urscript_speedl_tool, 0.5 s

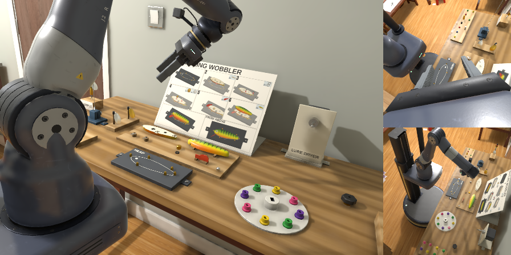R -71 145 730, -70 72 0, -12 -11 99, 70. Base. Camera 421, 3 38 92, 100 -9 0

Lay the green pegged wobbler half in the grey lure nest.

speedl(in_tool([-0.071, 0.200, 0.114, -0.24, -0.26, 0.47]), a=5)
rq_move(93)
set_base([0.000, 0.000, 0.000])
